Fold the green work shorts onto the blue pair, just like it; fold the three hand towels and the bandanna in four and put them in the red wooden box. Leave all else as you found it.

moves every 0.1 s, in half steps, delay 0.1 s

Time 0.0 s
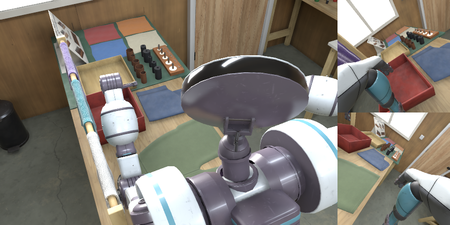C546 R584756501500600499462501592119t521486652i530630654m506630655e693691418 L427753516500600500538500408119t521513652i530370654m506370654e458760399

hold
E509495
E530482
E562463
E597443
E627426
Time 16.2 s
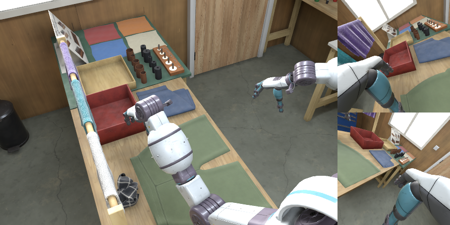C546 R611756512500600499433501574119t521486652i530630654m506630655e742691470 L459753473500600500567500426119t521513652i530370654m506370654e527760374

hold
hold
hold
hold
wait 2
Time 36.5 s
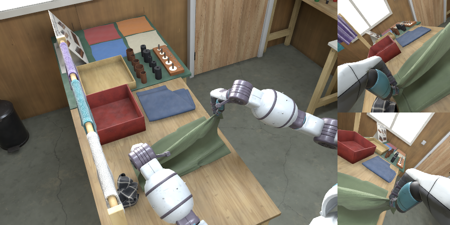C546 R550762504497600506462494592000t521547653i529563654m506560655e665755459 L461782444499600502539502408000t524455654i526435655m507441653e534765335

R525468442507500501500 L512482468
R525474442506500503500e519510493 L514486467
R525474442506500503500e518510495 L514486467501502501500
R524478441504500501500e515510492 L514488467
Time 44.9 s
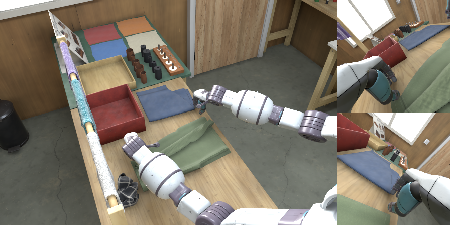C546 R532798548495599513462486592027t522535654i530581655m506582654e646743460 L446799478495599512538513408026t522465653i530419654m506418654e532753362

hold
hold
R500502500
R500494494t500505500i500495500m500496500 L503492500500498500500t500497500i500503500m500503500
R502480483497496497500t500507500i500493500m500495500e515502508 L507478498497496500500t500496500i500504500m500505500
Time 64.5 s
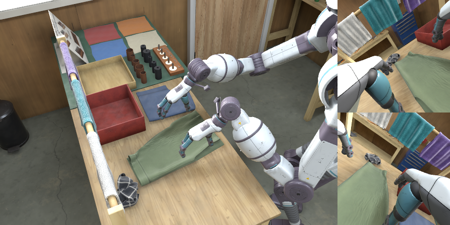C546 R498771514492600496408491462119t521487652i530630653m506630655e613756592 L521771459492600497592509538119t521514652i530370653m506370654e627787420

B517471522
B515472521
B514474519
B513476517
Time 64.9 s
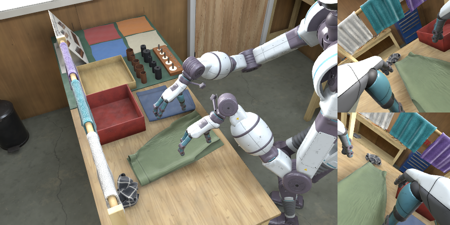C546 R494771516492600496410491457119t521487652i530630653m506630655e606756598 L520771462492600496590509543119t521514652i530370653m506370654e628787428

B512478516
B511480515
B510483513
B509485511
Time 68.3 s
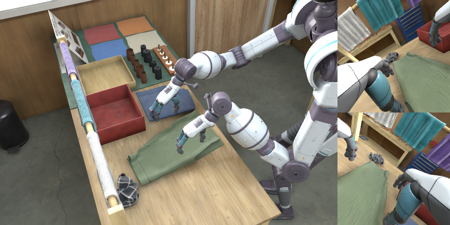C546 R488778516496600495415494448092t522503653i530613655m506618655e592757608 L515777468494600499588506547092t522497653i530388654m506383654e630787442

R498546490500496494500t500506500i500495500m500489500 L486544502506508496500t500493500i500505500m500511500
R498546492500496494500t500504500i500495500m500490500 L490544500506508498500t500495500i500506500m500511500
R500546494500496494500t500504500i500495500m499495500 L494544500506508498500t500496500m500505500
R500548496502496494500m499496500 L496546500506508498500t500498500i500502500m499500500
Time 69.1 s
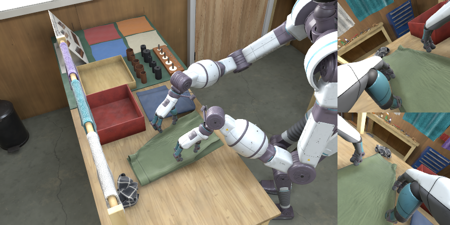C546 R488796514503600496416500446064t522516653i530600655m506601655e594760604 L512795468498600505592500539063t522483653i529401654m506399654e637788440

R500530500t500499500i500502500m500501500 L500530500
R500522500 L500522500
R500512500 L502512500
R500504500
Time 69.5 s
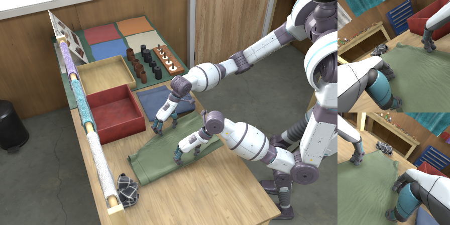C546 R488802514503600496416500446065t522516653i530601655m506601655e595761603 L512800468498600505592500539065t522485653i529399654m506399654e639788440

L500500500
hold
Lm500500501
hold
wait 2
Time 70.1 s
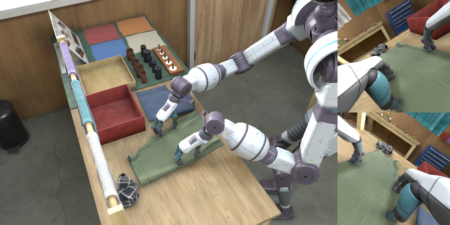C546 R488802514503600496416500446066t522515653i530601655m506602655e595762603 L512801468498600505592500539066t522485653i529399654m506399655e639788440

R500502500 L500502500
R500506500 L500506500
R500510500
R500510500 L500506500
R500510500 L500506500
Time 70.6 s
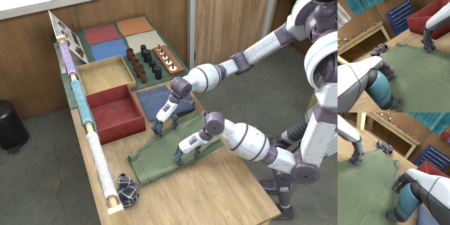C546 R488803514503600496416500446066t522515653i530601655m506602655e596762603 L512802468498600505592500539066t522485653i529399654m506399655e640788440

R500510498 L500508500
R500510498 Lm499499500
R500512500 L500506500
R500510500
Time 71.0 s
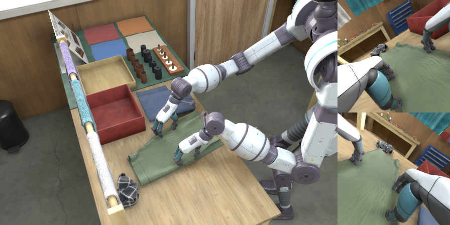C546 R488804514503600496416500446066t521515653i530601655m506601654e596762602 L512802469497600505592501539066t522485653i529399654m506399654e640788440

Rt500499500 L500508500
hold
Lm500499500
hold
hold
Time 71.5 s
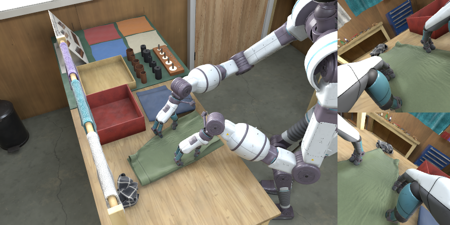C546 R488804514503600496416500446066t521515653i530601655m506601654e596762602 L512803469497600505592501539066t522485653i529399654m506399654e640788440

Lm500499501
L498506500
hold
L498508500m500498501
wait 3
Rm501500500 Lm500497502
Li501499500
hold
Lt499500500
Ri499500500
Rt500503500i500497500m499497500 Lt500496500i500504500m500503500
Rt500505500i500495500m499495500 Lt500495500i500505500m500505500
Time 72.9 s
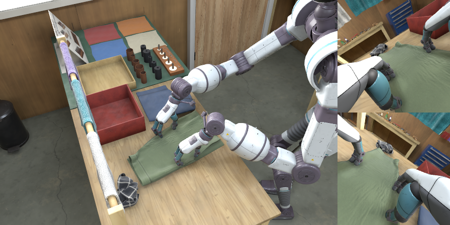C546 R488804514503600496416500446066t521515653i530601655m506601654e596762602 L512803469497600504592501539065t521484653i530399654m506400655e640788440

Lt500495500i500505500m500505500
Rt500505500i500495500m500495500 L500508498t500496500i500505500m500505500
Ri500495500m500495500 L500510500t500496500i500505500m500505500
Rt500505500i500495500m500495500 Lt500496500i500505500m500505500
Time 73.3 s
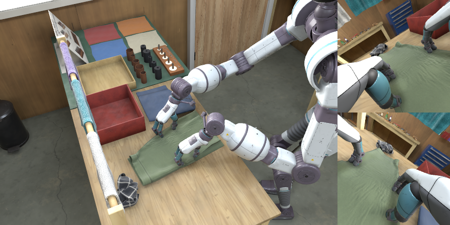C546 R488804514503600496416500446059t521517653i530596655m506595654e596762602 L512803469497600504592501539055t521480653i530406655m506405654e640788440

Ri500495500m500495500 L500508500t500496500i500505500
Rt500505500i500495500m500495500 Lt500496500i500505500m500504500
Rt500505500i500495500m500495500 Lt500495500i500505500m500504501
Rt500506500i500495500m500495500 Lt500495500i500505500m500504501
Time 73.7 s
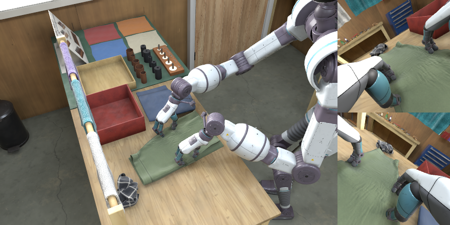C546 R488804514503600496416500446053t521518653i530591655m506591654e596762602 L512803469497600505592501539048t521478653i530410655m506408654e640788440

Ri500494500m500495500 L500510500t500495500i500505500m500504501
Rt500506500i500494500m500495500 Lt500495500i500505500m499500500
Rt500506500i500494500m500495500 Lt500494500i500505500m500499500
Rt501507500i500494500m500495500 L500508500t500494500i500506500
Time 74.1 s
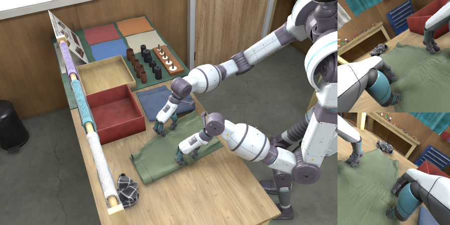C546 R488804514503600496416500446044t521520654i530585655m506585654e596762602 L512803469497600504592501539039t521473654i530416655m506409654e640788440

Ri500493500m500495500 L500508500t500494500i500506500
Rt500507500i500493500m500495500 Lt500494500i500506500
Rt500507499i500492499m500495500 L500510500t500493499i500507499
Rt500508499i500492499m500495500 Lt500493499i500507499
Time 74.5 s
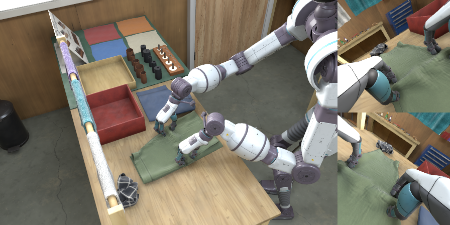C546 R488804514503600496416500446033t521525654i530578655m506579655e596762602 L512803469497600505592501539031t521467654i530423655m506409654e640788440

R500510500t500508500i500492499m500495500 Lt500494499i500507499
Ri500493500m500495500 Lt500495500
Rt500507500i500493500m500495500 L500508500t500496500i500506500
Rt500502499i500493499m500495500 Lt500495500i500506500
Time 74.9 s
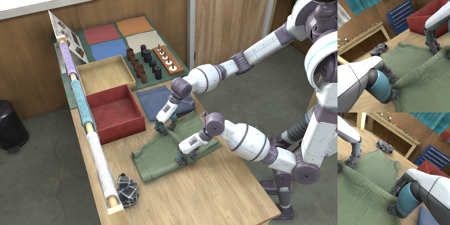C546 R488804514503600496416500446022t521530654i530571656m506573655e596762602 L512803469497600505592501539024t521463654i530427655m506410654e640788440

Ri500492499m500494500 Lt500494499i499501499
Ri500492499m500494500 Lt500494500
R500510502i500493499m500494500 L500510500t500494500
Rm500494500 Lt500498499i500502499
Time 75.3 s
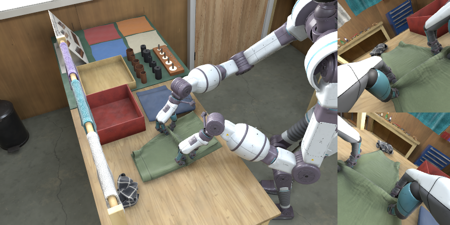C546 R488804514503600496416500446016t521529653i530564655m506566655e596762602 L512803469497600505592501539022t521460654i530426655m506410654e640788440

Rt500504500m500497499 Lt501488496i500509498m500503500
R500512502t501514498i499492497m500497498 Lt502479493i500516495m500507499
Rt502524495i499486494m501494496 Lt502473490i499519493m500509498
Rt503529492i499483492m501492496 L500508500t502478492
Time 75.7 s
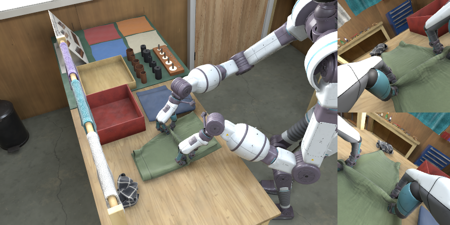C546 R488804514503600496416500446006t521535653i529559654m506562653e596762602 L512803469497600505592501539010t522453652i530430654m506415653e640788440

Rt503526492
Rt503526492m500493497 Li500517494
Rm500493497 L500510500m500503500
Rm500492497 Lt502479491i500518493
Rt503526492m501492497 Lt502478491m500504499
hold
Rt503527492m501492496
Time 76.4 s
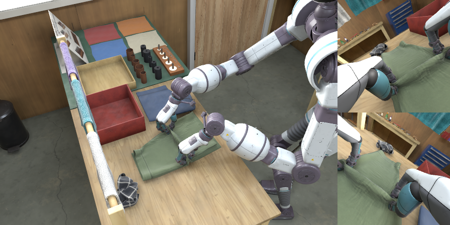C546 R488804514503600496416500446003t521537653i529559654m506560654e596762602 L512803469497600505592501539008t522452652i529430655m506418652e640788440

hold
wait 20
R498500502 L500498500
R498486502 L500486500
R496468502 L500468498500500496500
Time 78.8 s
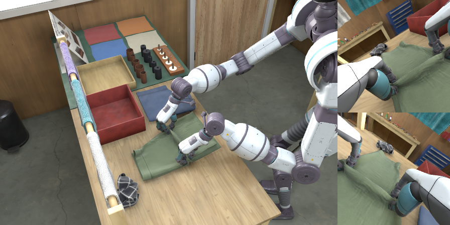C546 R488804514503600496416500446002t521538653i529560654m505560654e596762602 L512802469497600505592501539007t522452652i530430655m506419652e640788440

R496454500 L500454498i500518493
R500446500498500504500 L500448498498502500500
R502448502496500506500 L502448500496502504500
R502448504496500508500 L502448500494500508500
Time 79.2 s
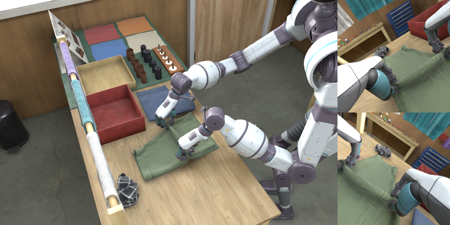C546 R488793514500600495416497446002t521538653i529560654m505560654e594760604 L512792469497600504592501539006t522451652i532431655m506419652e636788440

R500448502496500508500 L504448502496500508500
R502448502494500508500 L502450500496500508500
R502448502494500508500 L502448500496500508500m500502500e484496490
R502448502496500508500 L502450500494500508500
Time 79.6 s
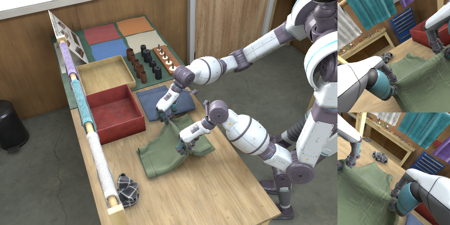C546 R488784514495600492416491446002t521538653i529560654m505560654e595760606 L512783469491600501592507539006t522451652i532431655m506419652e634788440

R502448500496498508500 L502448500494500508500i497518493
R502452500496498506500 L502452500496500508500
R500458502496500506500 L502458500496500506500t503479492i498519493
R500468502496500506500 L502468500496500504500
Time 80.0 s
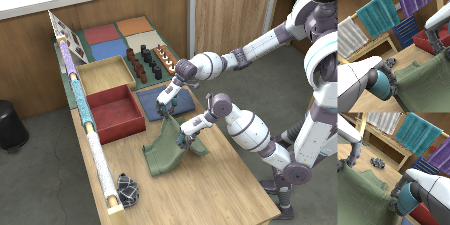C546 R488772514489599488417485446002t521538653i529561654m505560654e594759608 L512771469485599498591515539005t520450651i530431655m506419653e630787439

R500478502 L500476500i499519492m500503499
R502490502 L500488500i499520492
hold
R500502500500500500500 Lt504478492
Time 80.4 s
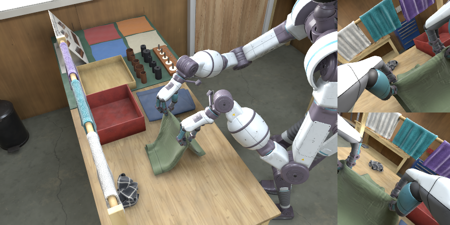C546 R488769514488598487418483446002t521538653i529561654m505560654e594758609 L512768469484599497591516538005t520450652i532431655m506419653e628787439

L502500498500500502500m500504499
R500500500
hold
L500500500t504478491i496520492
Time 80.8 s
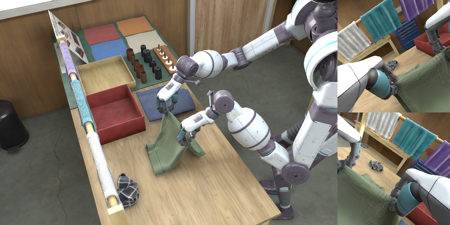C546 R488769514488598487418483446002t521538653i529561654m505560654e594758609 L512768469483599497591517539004t520450652i533431656m506419653e629787439

hold
hold
Li500521491
hold
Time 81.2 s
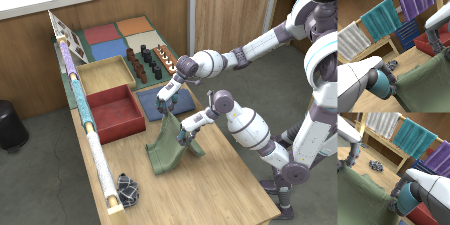C546 R488769514488598487418483446002t521538653i529561654m505560654e594758609 L512768469483599497591517539004t518449652i529430656m506419653e629787439

hold
Lm500504499
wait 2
R502482498498500504500 L504482498498502502500
R502462496496502508500 L506462498496502506500
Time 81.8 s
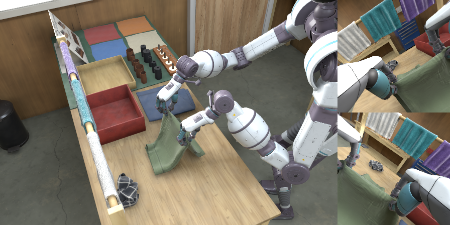C546 R488768514487598487418482446002t521538653i529561654m505560654e594758609 L512767469483598496591517538004t520450652i532431656m506420653e628787439

R502436498494504512500 L506436498492504514500
R504424502492504516500e500492514 L504426502493504518500e477490483
R506416512491504518500 L498418506491504520500
R511418522491506518500 L492420514491506518500
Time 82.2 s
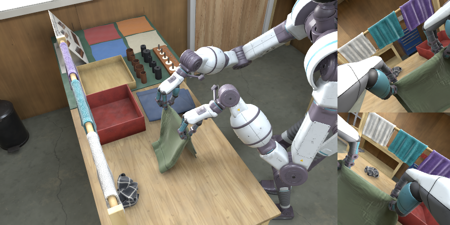C546 R488754514476596483419471450002t521538653i529561654m505560654e595757611 L512753469472596492589529535004t520450652i532431656m506420653e624785436

R513426530492512516500 L485426518492512516500
R513432536494518514500 L481432525494518512500
R515440540498522510500 L477438527496524510500
R515444544498526508500 L473442531498528508500e450478483
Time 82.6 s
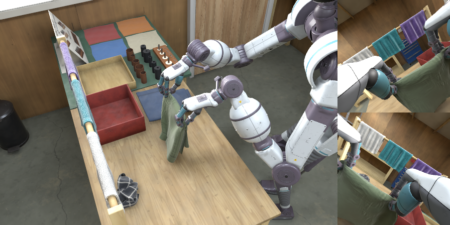C546 R490740521465592482417461460002t521538653i529561654m505560654e598758614 L508739473462592491589539523004t520450652i532431656m506420653e614782435

R517450550498528506500 L469450535500528506500e452478483
R519454551500528506500 L467454539500528506500e452480489
R520460553500528504500 L467462543500528506500
R522466555500528504500 L467466545500530506500
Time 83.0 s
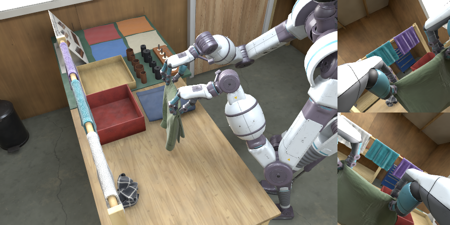C546 R493730531458590488413457477002t521538653i529561654m505560654e600760615 L502729481457590498590543505004t520450652i532431656m506420653e604778433

R522470555500530504500 L467470547500530506500
R524474553500530504500 L467472549500530504500
R523478551500530502500 L467478553502530502500
R523482551502528502500 L467482553502530502500
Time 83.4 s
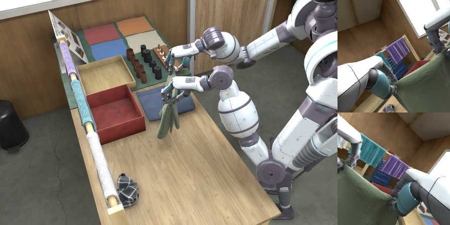C546 R498725543454589496411454496002t521538653i529561654m505560654e602761615 L495724491456589506588545487004t520450652i532431656m506420653e596774433

R523486549502528500500 L470486557502530502500
R523488547502528500500e500500502 L470488557502530502500
R523490545502530500500e500500502 L472490559502530502500
R521494545502530500500 L472494561502528502500
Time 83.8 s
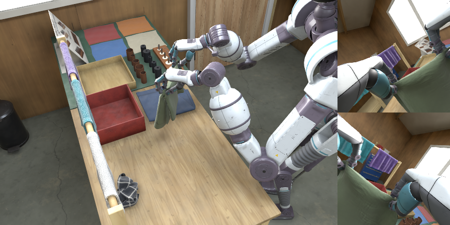C546 R502722553454589506412454513002t521538653i529561654m505560654e603762615 L489721503457589515584546469004t521450652i532431656m506420653e588770434

R519496545500530500500 L472496563502528500500
R519498545500528500500 L472498565502530500500
R517498544502528500500 L472500567502530502500
R517498544502530500500 L472500569502530502500
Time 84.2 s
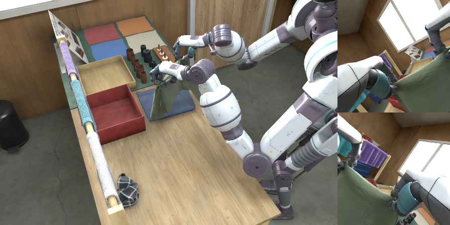C546 R506722563456589515417453530002t520538653i529561654m505560654e604763614 L483720517461589524576546454004t521450652i532431656m506420653e581766437

R513498544502530500500e494496500 L472500571502530502500
R511500544502528500500e494496502 L470502571502530500500
R507500546502526500500e494496504 L468502575502528500500
R507502546500526498500e496496502 L468502579502526500500
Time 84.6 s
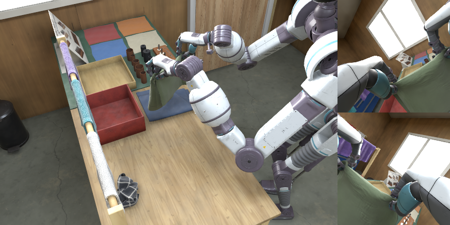C546 R508722571459588523424453544002t520538653i529560654m505560654e604763614 L478721529465589530566546441004t521450652i532431656m506420653e575763440

R503500546500526498500e496496500 L468500581502524500500
R501500544500524500500e500506484 L468502581502524500500
R499504544502524500500e503520466 L468504579502524500500
R495502546502524500500e503524456 L468502579502524500500
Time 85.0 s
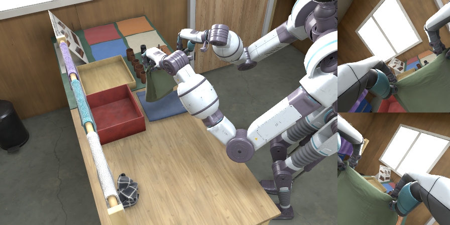C546 R509722582464588530433453558002t520538653i529560654m505560654e604764611 L471721547472589537554546430004t521450652i532431656m506420653e565755450

R493500546502524500500e501522452 L466500579502524500500i497521492e457462539
R491502546500522500500e499520452 L466504581500524502500e453448523
R489506546500522500500e499516454 L466506579500522502500t504477491e450442515
R485504548502522500500e493506472 L466504579502522500500m500504498e448434511
